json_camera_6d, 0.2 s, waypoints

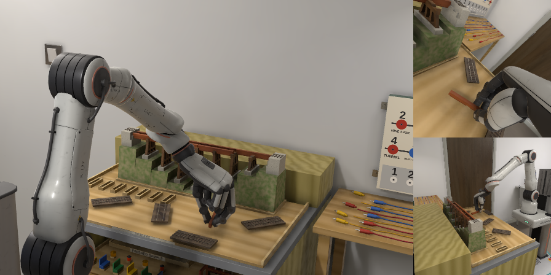R 16 221 1574, -4 95 31, 98 10 -19, 3, tips 21 54 176, 34 77 178, 10 78 178, -14 59 81, -31 59 73. Base. Camera 1597, 3 -95 -30
{"arm": {"position": [0.016, 0.221, 1.574], "rotation": [0.214, -0.292, 0.932, 0.976, 0.099, -0.194], "gripper": 0.003, "thumb": [0.021, 0.054, 0.176], "index": [0.034, 0.077, 0.178], "middle": [0.010, 0.078, 0.178], "ring": [-0.014, 0.059, 0.081], "little": [-0.031, 0.059, 0.073]}, "base": [0.000, 0.000, 0.000]}

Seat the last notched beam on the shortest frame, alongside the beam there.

{"arm": {"position": [0.017, 0.218, 1.575], "rotation": [0.202, -0.293, 0.935, 0.979, 0.090, -0.183], "gripper": 0.000, "thumb": [0.023, 0.073, 0.169], "index": [0.032, 0.068, 0.174], "middle": [0.008, 0.069, 0.173], "ring": [-0.015, 0.060, 0.080], "little": [-0.030, 0.059, 0.072]}, "base": [0.000, 0.000, 0.000]}
